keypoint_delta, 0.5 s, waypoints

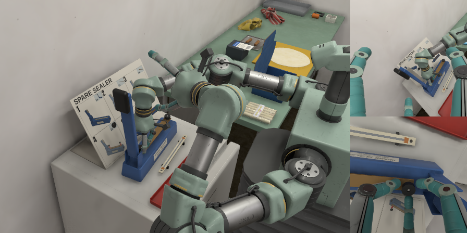R -75 867 969, -3 100 -7, -71 -7 -70, 34, tips 0 -25 147, 21 12 146, -22 13 147. L 15 449 771, -44 26 86, 88 -3 47, 142, tips 0 82 147, 71 -41 147, -71 -41 147. Base. Camera 968, 4 59 80, 100 -6 0

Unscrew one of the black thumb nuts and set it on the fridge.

R501502500490498491509501509t500508500i495498500m507496500 L500500499 B500500500
